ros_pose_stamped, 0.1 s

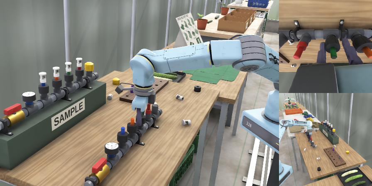R 689 -38 80, 0 0 -100, 55 83 0, 40. Base. Camera 1078 882 571, -35 -86 -37, -93 36 5
pose: {position: {x: 0.6893, y: -0.0375, z: 0.0800}, orientation: {x: 0.288, y: 0.958, z: 0.001, w: 0.001}}
gripper: {position: 0.0400}
base: {forward: 0.0000, left: 0.0000, turn_left: 0.000}

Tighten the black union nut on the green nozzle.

pose: {position: {x: 0.6894, y: -0.0373, z: 0.0799}, orientation: {x: 0.291, y: 0.957, z: 0.001, w: 0.001}}
gripper: {position: 0.0454}
base: {forward: -0.0001, left: -0.0001, turn_left: 0.000}
